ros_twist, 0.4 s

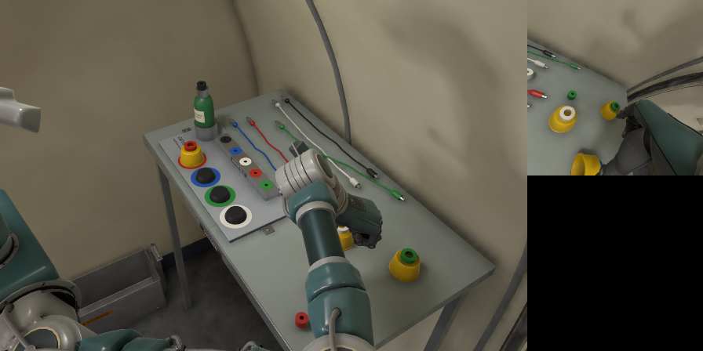R 569 -213 118, 1 0 -100, 88 -48 1, 68, tips 15 -10 124, 15 101 125, 6 43 76, -10 40 66, -21 39 60. Base. Camera 75 -530 794, 49 56 -67, 75 -66 0

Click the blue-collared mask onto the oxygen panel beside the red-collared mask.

twist: {linear: {x: -0.006, y: -0.001, z: -0.005}, angular: {x: 0.11, y: -0.04, z: 0.07}}
gripper: {position: 0.061}
thumb: {thumb_x: 0.000, thumb_y: 0.023, thumb_z: 0.005}
index: {index_x: 0.000, index_y: -0.027, index_z: 0.004}
middle: {middle_x: 0.000, middle_y: 0.001, middle_z: -0.004}
ring: {ring_x: 0.000, ring_y: 0.000, ring_z: 0.000}
little: {little_x: 0.000, little_y: 0.000, little_z: 0.000}
cmd_vel: {linear: {x: 0.000, y: 0.000}, angular: {z: 0.000}}
